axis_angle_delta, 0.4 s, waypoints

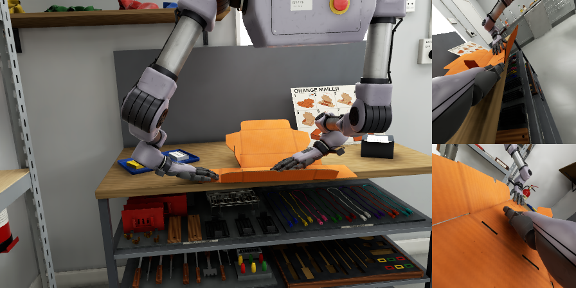R 292 -89 764, -5 26 -96, -4 96 26, 28, tips 56 104 74, 30 142 99, 5 153 103, -20 144 98, -44 122 85. L 254 299 765, 8 -24 -97, -32 91 -26, 29, tips 55 -104 74, 30 -142 98, 5 -153 101, -20 -147 94, -44 -122 85. Base. Camera -893 311 1214, 97 -8 -23, -10 -99 -4

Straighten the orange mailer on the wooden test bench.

right position: -0.6 -0.1 1.4; rotation: -0.95 0.16 0.27 3.3; gripper: 2.1; thumb: -0.1 0.0 0.0; index: 0.0 0.2 -0.3; middle: 0.0 -1.4 1.2; ring: 0.0 -0.2 0.2; little: 0.0 -0.1 0.1
left position: 5.1 0.2 0.2; rotation: 0.10 0.01 -1.00 7.6; gripper: 2.9; index: 0.0 -0.2 -0.1; middle: 0.0 0.1 0.1; ring: 0.1 0.3 0.3; little: 0.0 0.0 0.0
base: 0.0 0.0 0.0
